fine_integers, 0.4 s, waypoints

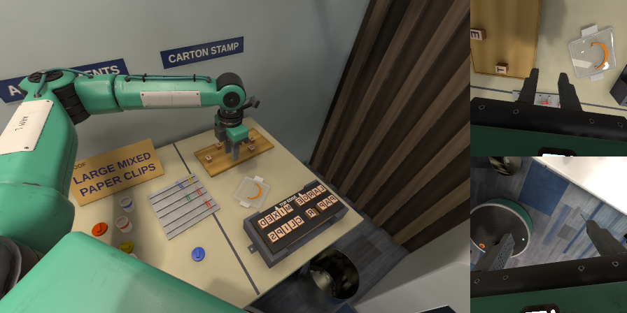R 346 -531 308, 0 0 -100, 0 -100 0, 110. L 552 209 107, -1 -1 -100, -59 -80 1, 30. Base. Head 22 45. Camera 129 29 560, 65 26 -71, 37 -93 0
34600,-53061,30757,-31391,-7,25,11000,55153,20943,10742,29760,-9817,-56,3009,0,0,0,3768,7915

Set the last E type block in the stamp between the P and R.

34591,-53058,30715,-31399,-8,16,11000,64276,29699,6488,29960,-9621,-48,3009,15,8,-4,3744,7917
